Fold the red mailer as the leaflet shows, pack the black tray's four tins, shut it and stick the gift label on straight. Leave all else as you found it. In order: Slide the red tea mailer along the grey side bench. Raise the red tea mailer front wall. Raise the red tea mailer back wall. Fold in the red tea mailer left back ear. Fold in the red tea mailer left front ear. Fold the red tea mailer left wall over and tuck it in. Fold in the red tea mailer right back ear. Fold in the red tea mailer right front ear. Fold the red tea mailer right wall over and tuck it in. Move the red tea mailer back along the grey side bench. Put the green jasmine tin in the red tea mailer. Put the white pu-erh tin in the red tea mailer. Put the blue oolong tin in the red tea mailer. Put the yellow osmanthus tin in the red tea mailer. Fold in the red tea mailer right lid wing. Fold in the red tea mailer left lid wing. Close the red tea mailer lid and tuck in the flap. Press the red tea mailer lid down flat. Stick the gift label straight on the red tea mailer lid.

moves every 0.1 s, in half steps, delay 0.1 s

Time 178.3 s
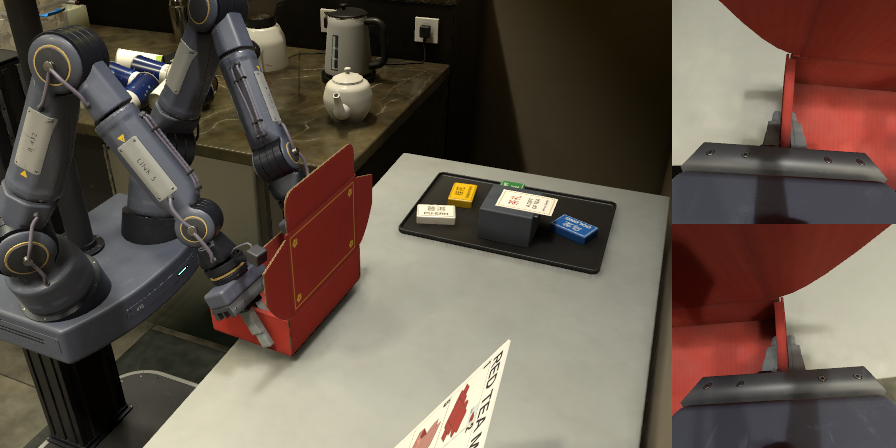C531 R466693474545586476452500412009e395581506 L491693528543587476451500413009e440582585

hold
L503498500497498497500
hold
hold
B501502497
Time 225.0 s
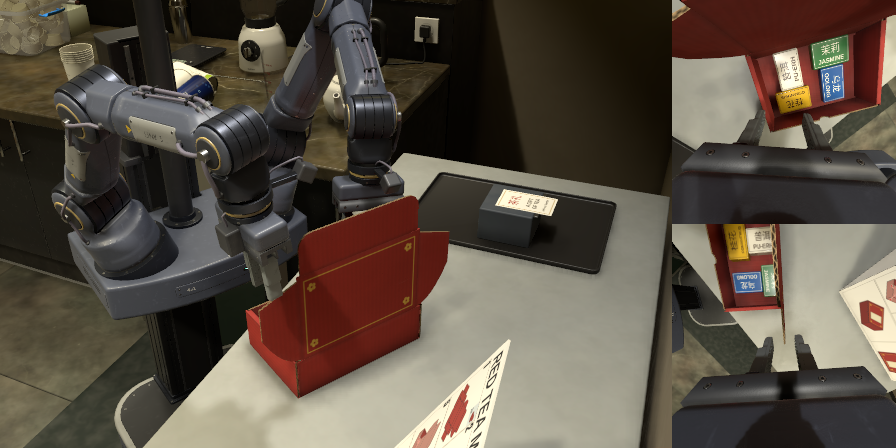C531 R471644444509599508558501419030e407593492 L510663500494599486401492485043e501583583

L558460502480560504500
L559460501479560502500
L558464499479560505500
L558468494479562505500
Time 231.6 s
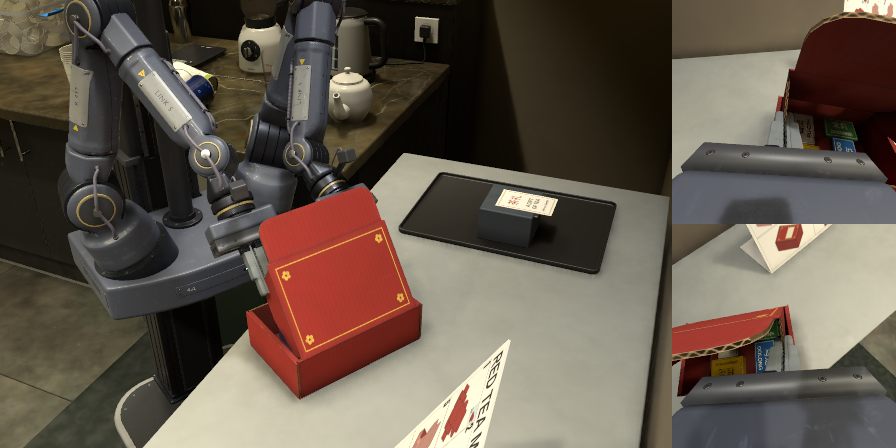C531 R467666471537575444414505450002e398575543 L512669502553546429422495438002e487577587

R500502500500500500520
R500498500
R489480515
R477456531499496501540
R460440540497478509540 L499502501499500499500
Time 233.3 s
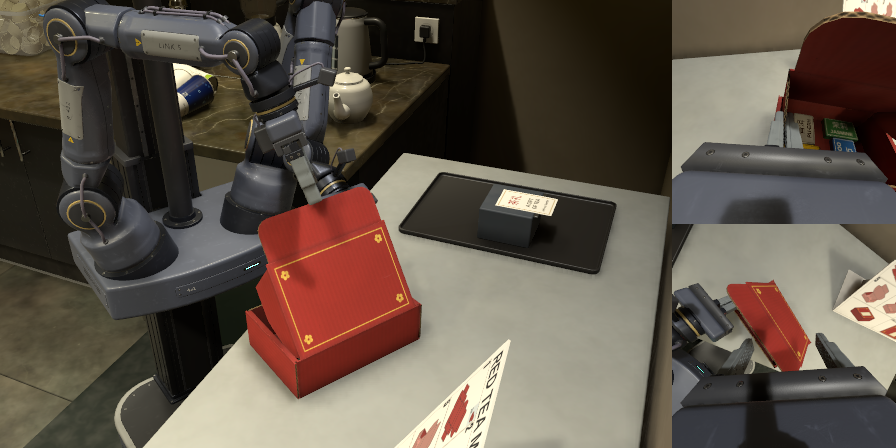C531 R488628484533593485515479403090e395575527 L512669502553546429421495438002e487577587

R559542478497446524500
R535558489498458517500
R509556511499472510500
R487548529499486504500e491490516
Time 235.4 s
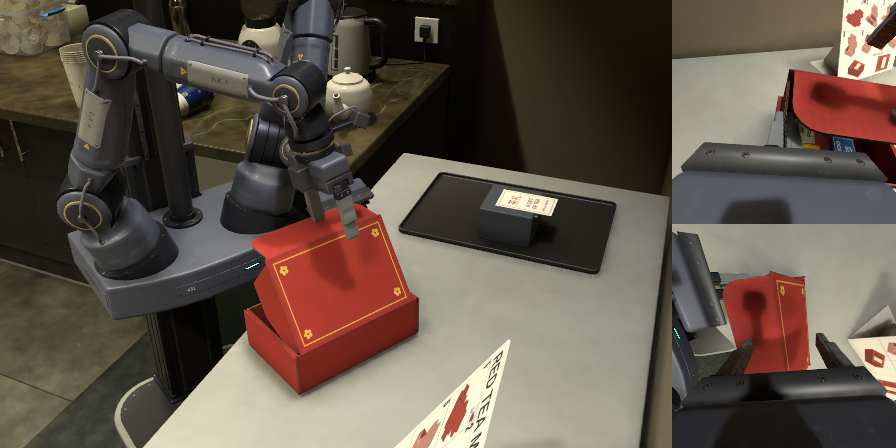C531 R494647488521598494554484417090e410580523 L510667506554547430422496437002e486576592

L517506546531504523540
L520510532530506520539
L522514526530508517500
L521516522528512517500
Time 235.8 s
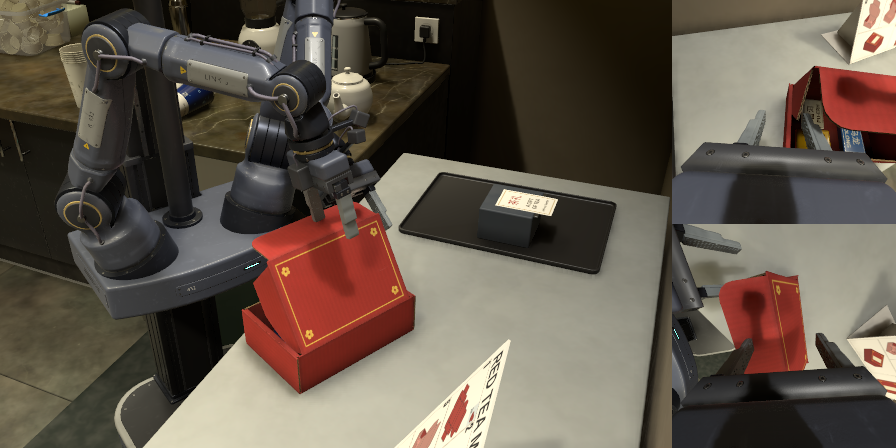C531 R494647488521598494554483417090e410580523 L512666515545567441422498438059e485576609

R500502500 L513514512523520513500
L512514505521528506500
L510516504520534505500
L507516501516538504500
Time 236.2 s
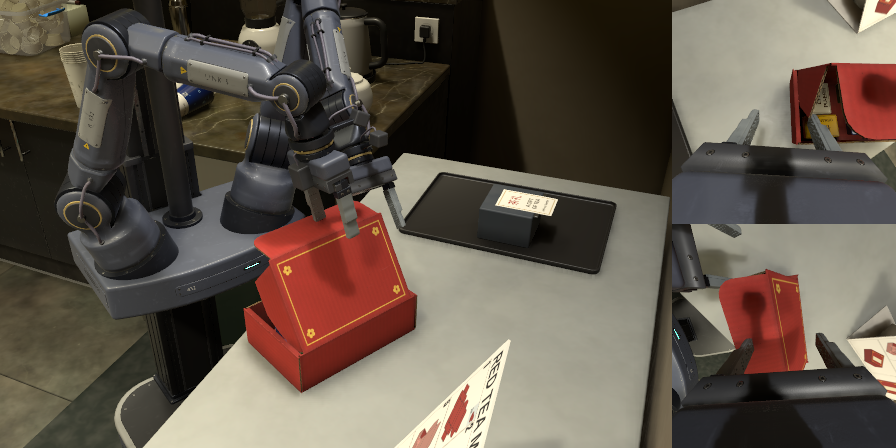C531 R494646488521598494554483417090e410580523 L515668517530580448414500449070e485577610

L503514494513544501500
L500512489511548500500
L498512485511554500500e525506474
L495512482508560500500
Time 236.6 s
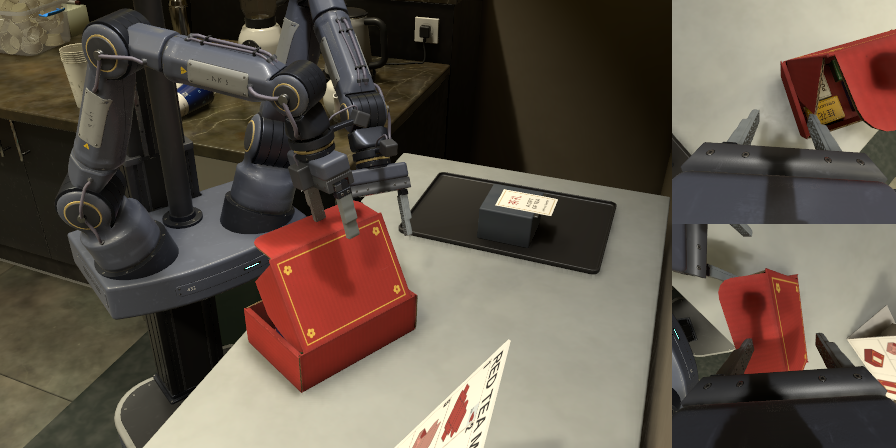C531 R494646488521598494554483417090e410580523 L517671516514585450403502477069e487577606

L496512480507564498500
L494512478507564498500
L495512479507566498500
L495512479507566498500
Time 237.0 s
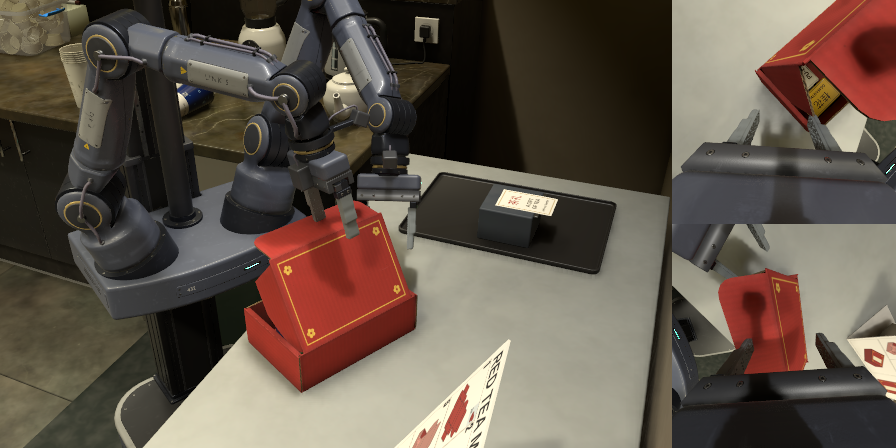C531 R494646488521598494554483417090e410580523 L517673512492588454402503522069e494579599

L496512477506564497500
L496512477506562497500
L496512480507564498500
L497512483506558500500
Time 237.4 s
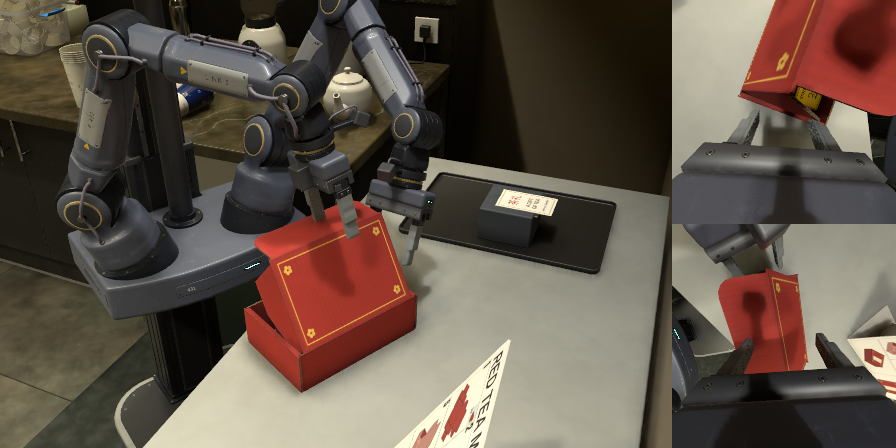C531 R494646488521598494554483417090e410580523 L516675507474590466423502564069e503584589

L498508490503536500500
hold
L496500499
hold
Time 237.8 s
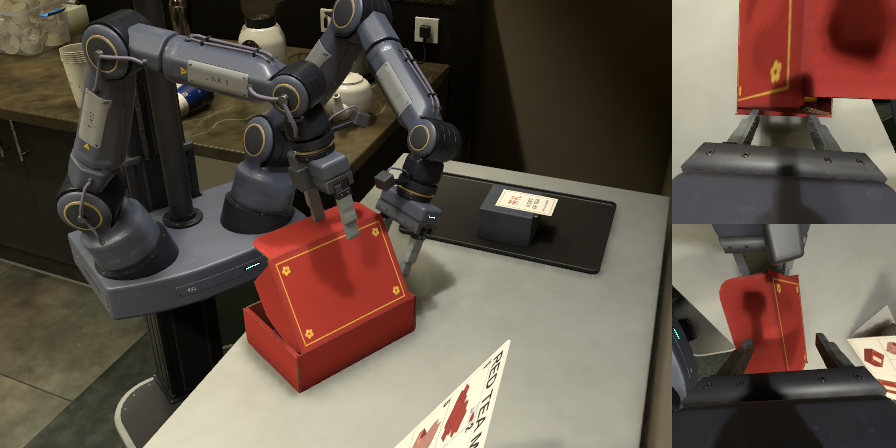C531 R494647488521598494554483417090e410580522 L516677505466591477444500583069e508588582

L494504503
L488516516500496500500
L482526525500492500500
L484532526500492500500
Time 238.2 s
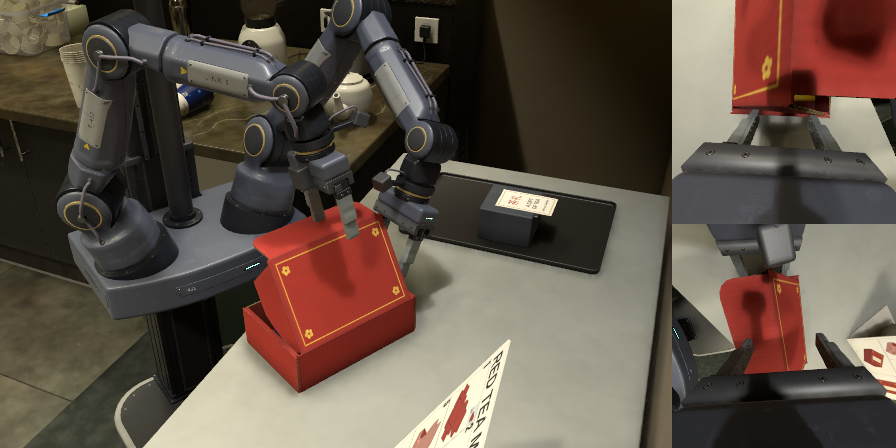C531 R494647488521598494554483417090e410580523 L515679507467591477442500582069e507588583

L489532520
L495532512500498500500
R497506506 L497528503
R488520519500498500500 L497528503
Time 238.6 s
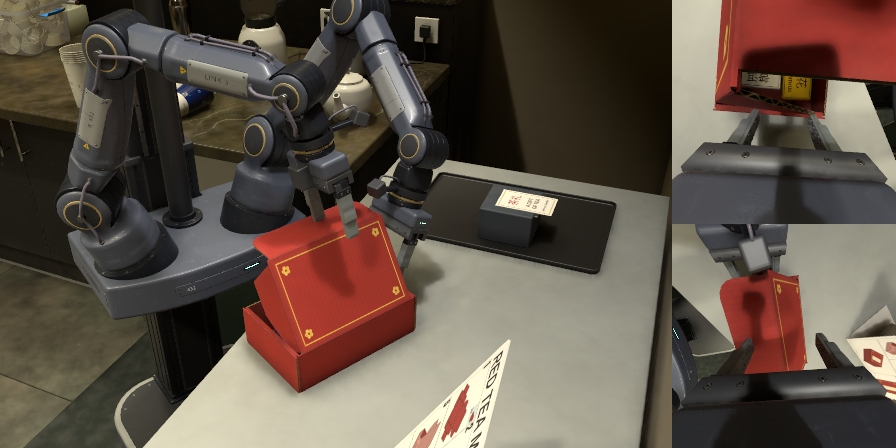C531 R494646488521598494554483417090e410580523 L513683510467591475440500580069e507587585

R480532533500494500500
R477538539500494500500
R477540536500494500500 L499528504
R482546525
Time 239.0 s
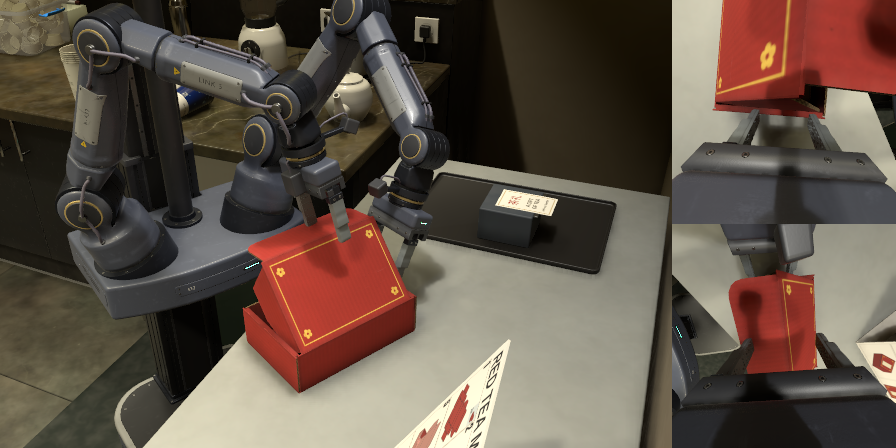C531 R490653495521598494557483419090e407579524 L513683510466590474440500580069e508587585

R489552515e500500511
R503550497
R514548483
R522542471
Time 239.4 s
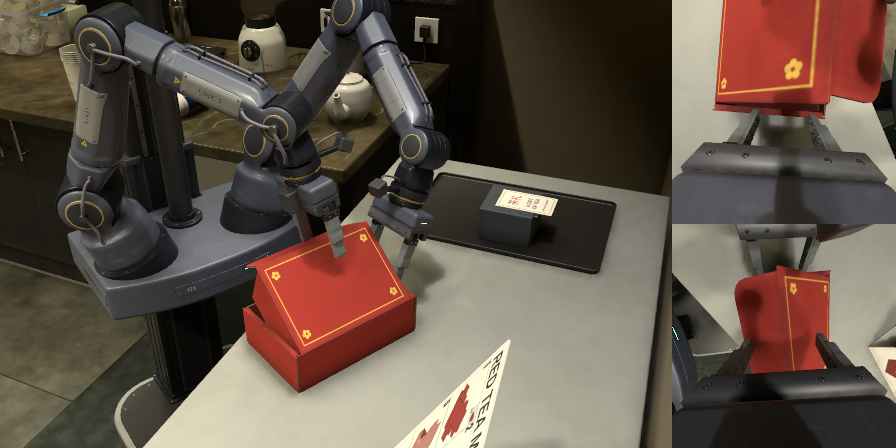C531 R489663497521598495558483420090e407579526 L513683510466590474440500580069e508588585

R523540469
R515548481
R504554496
R497554503
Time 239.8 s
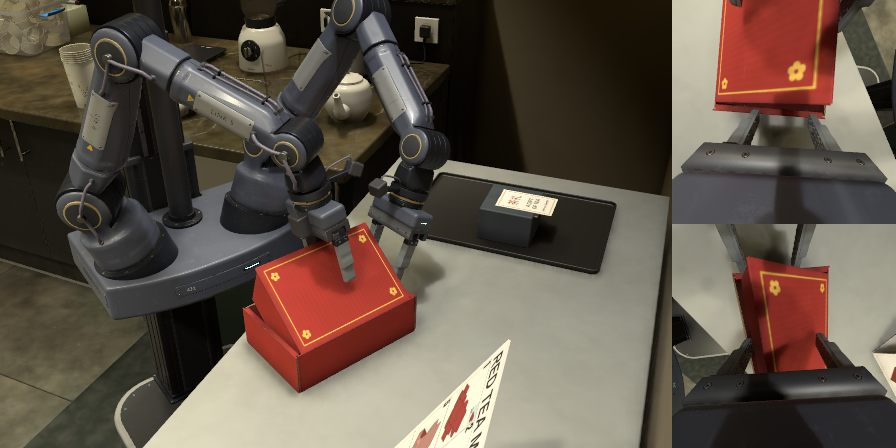C531 R492672493521598495558484420090e414582522 L513683510466590474440500580069e508588585

R496544502
R496532504
hold
hold
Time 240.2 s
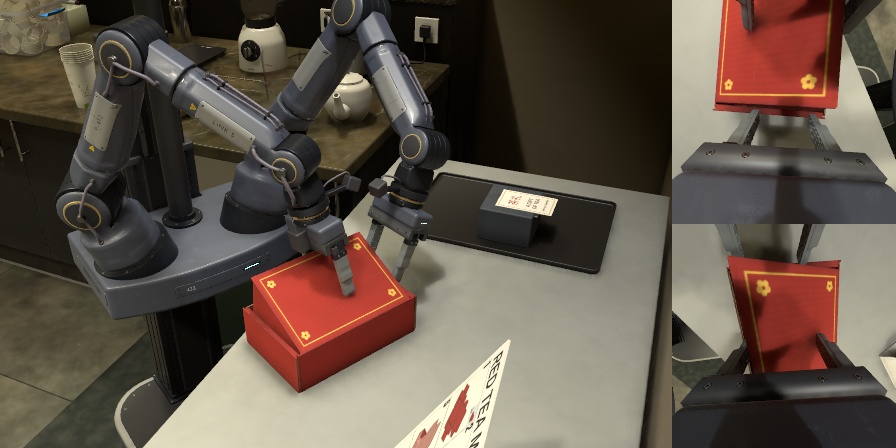C531 R492678493522597493557481420091e415583522 L513683510466590474440500580069e508588585

R496510502
R488510513
R480510525503500503500
R473514535
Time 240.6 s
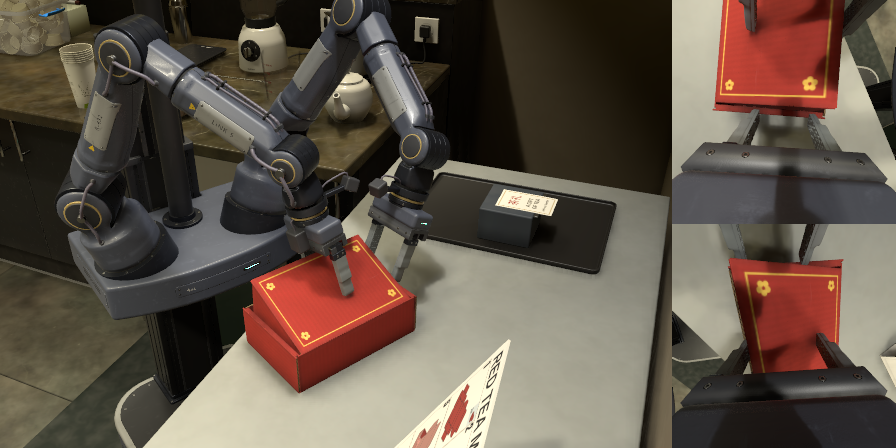C531 R491678494522597493557481420091e415583523 L513683510466590474440500580069e508588585

R474520533
R476524532
R478526529
R481528523
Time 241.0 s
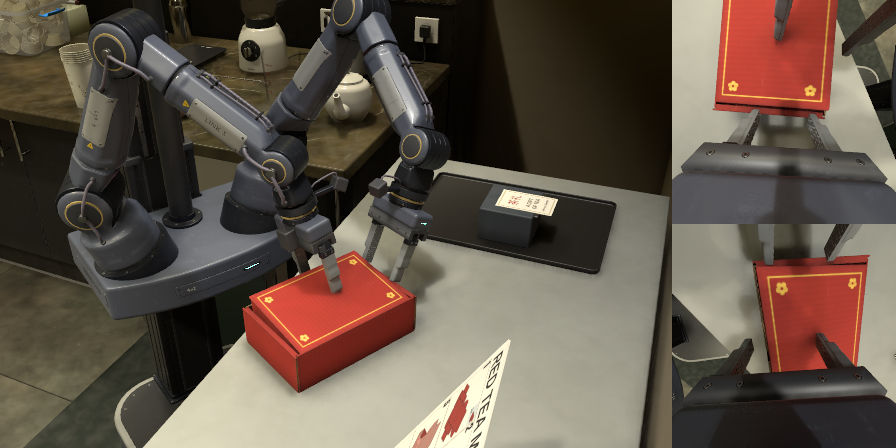C531 R486682501522597494557482420090e412581525 L513683510466590474440500580069e508588585

R486526517
R490516510
R496508504
R497508503
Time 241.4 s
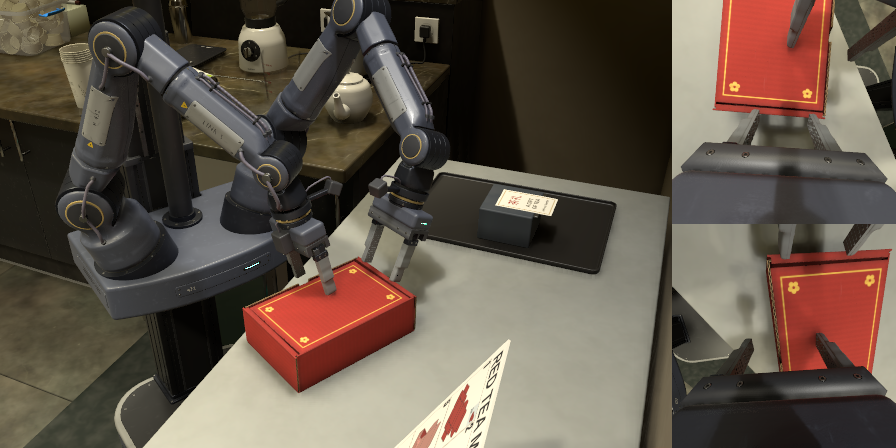C531 R484685503522597493557482420090e412580526 L513683510466590474440500580069e508588585

hold
R499502501 L500522506
R499476501 L509490511
R499446499501502501460e472486509 L522452520503496494460
R492432485503514500460e468482511 L543432527497480489460
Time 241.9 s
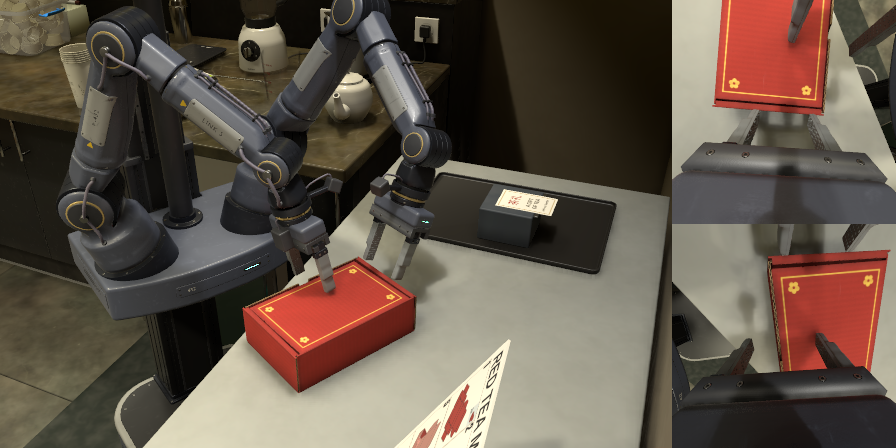C531 R484682503521598494558483420090e411580526 L515681511466591475440499580069e507587585

R485444469504530498460 L563442532494462480460
R481468453506542497460 L581474537491446475463
R478486447506550497460 L591492538489436471500
R475494441507554498471 L596502540490430466500
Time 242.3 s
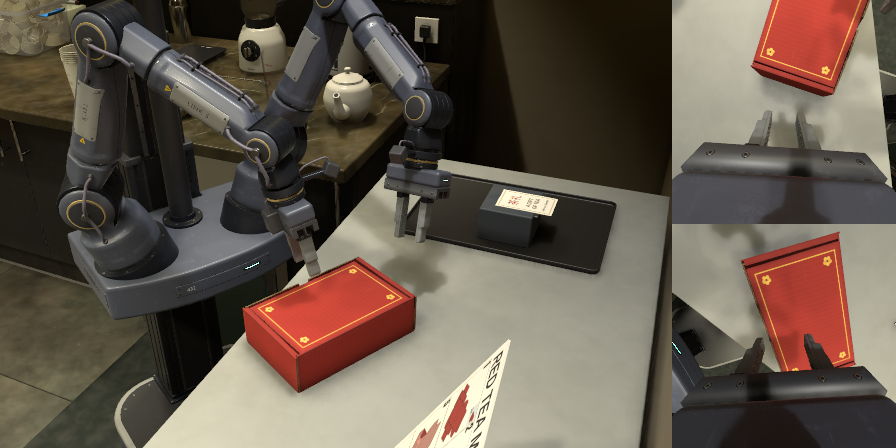C531 R481671496521597492537485408050e405577528 L529671518489593464419513558029e499581597

R474494440507554498500 L598502542494428465500
R475496441507552498500 L595504539500430465500
R477496443506554497500 L595504539503430465500e482492470
R477496443504554498500 L593504538507430466500e485494443
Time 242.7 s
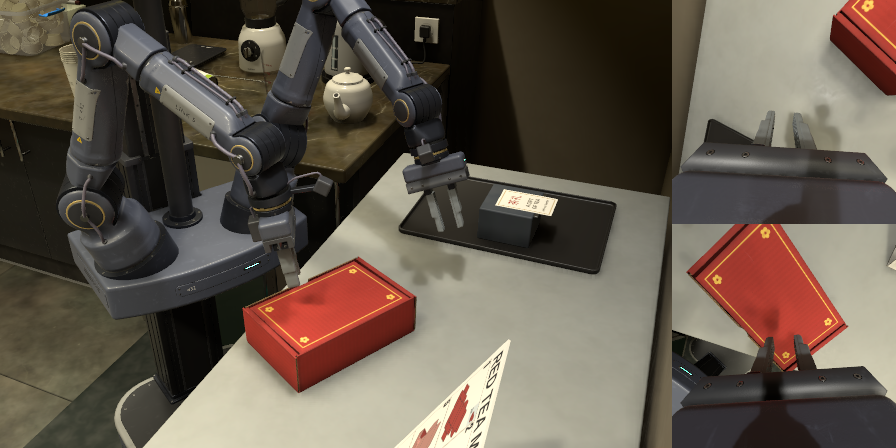C531 R475669482518598489493490401028e405578527 L552672528536588469408539505026e492578599

R477494443504552498500 L593500538512432467500e491500421
R477494443507552498500 L596500538517430470500
R475496441507552498500 L598500539520428470500
R475496441506552497500 L599500540524428471500
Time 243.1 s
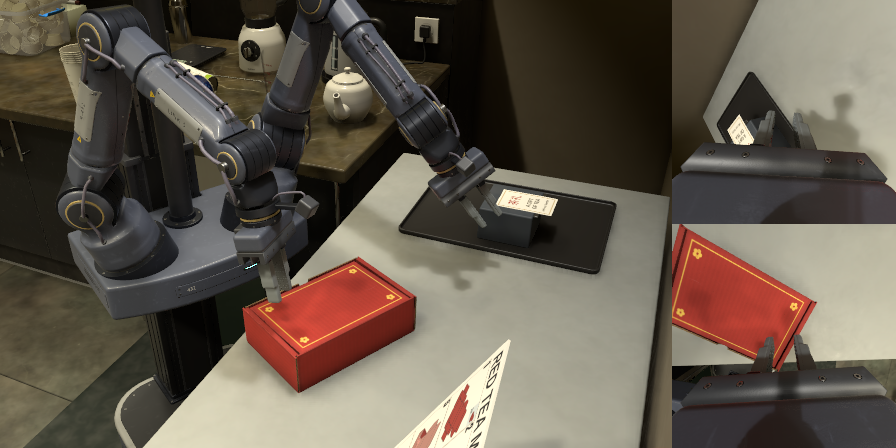C531 R471668471515598487460494408028e407579526 L570672535559581498422556472026e491579586

R475496441506554497500e522512494 L601500542527428474500
R475494441507554498500 L595506542532426478500
R477494443506552500500 L586516539533428482500
R483496460504536498500 L561538535532432489500
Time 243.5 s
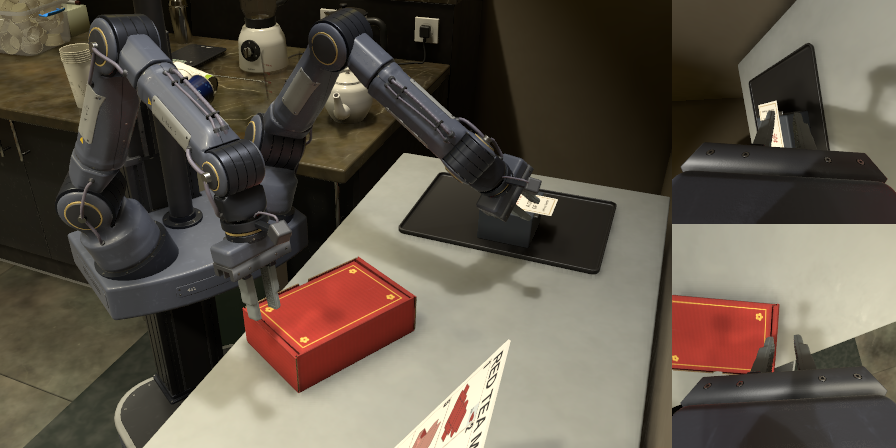C531 R466666459512598486428499431028e412581523 L590672543560565546455575452026e498591558

R491500483501516499500 L535562530531436493500
L515562522524452495500
L506534511511476497500
hold
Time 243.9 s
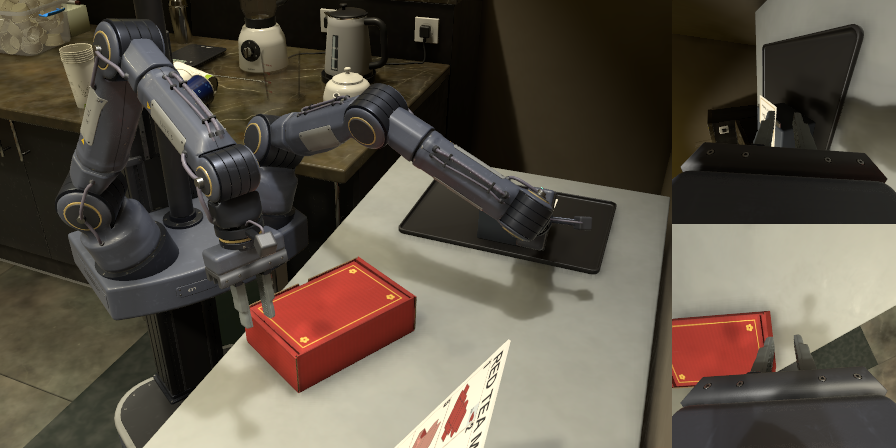C531 R464666455510599487420500440028e414582522 L598683549538551578478586455026e512621541

L497498500
R499502501
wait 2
R500502503
hold
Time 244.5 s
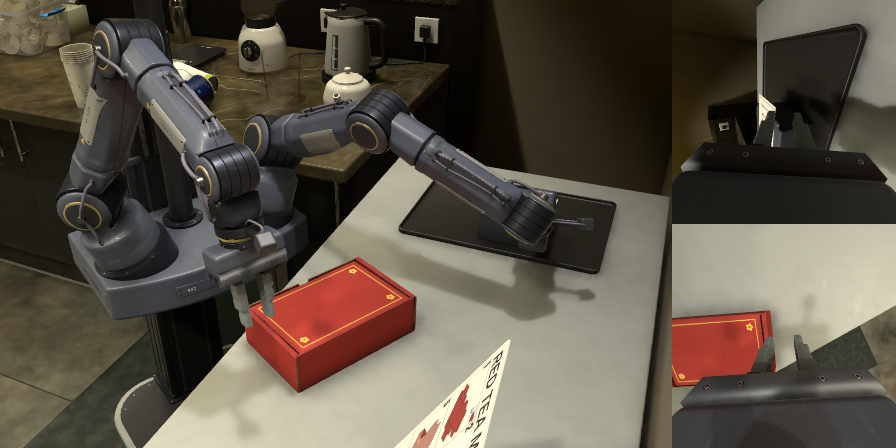C531 R464666455510599486420500439028e414582522 L597683549537550578478586454026e514623540

L499502501
hold
hold
L506500520
L514498538
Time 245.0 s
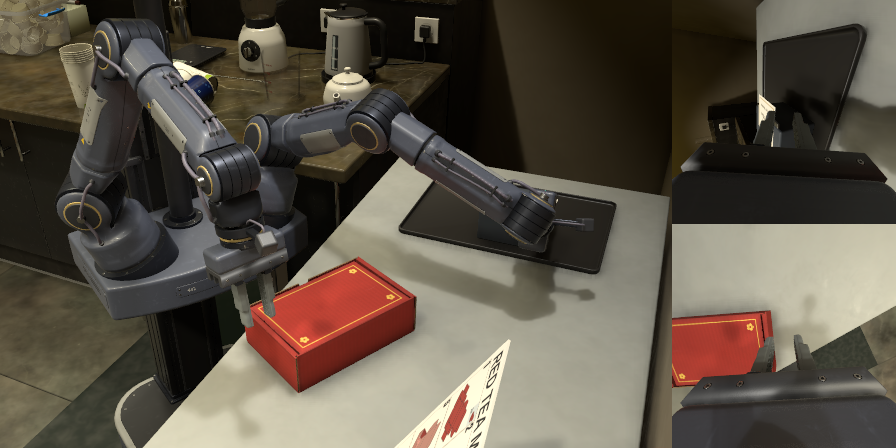C531 R465666455510599486420500439028e414582522 L598683549538551578478586454026e514623540

L517498546
L514500538
L508502521
hold
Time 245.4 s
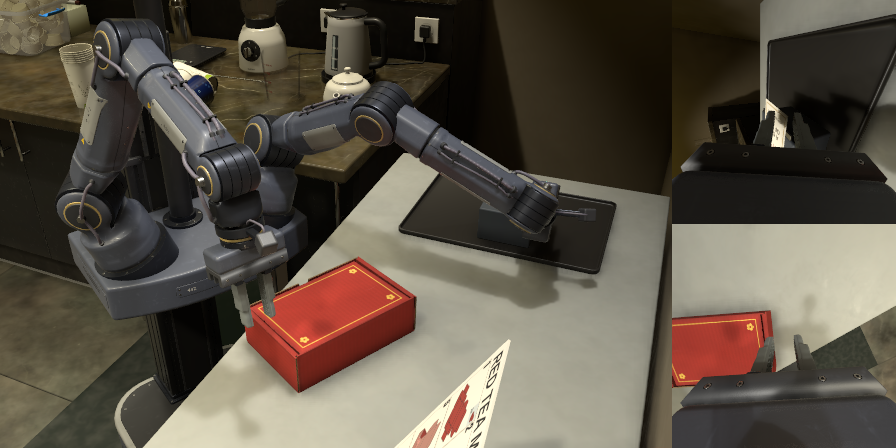C531 R465666455510599486420500439028e414582522 L601683557537551578478586454026e515621543

hold
L499500501500500500474
hold
hold
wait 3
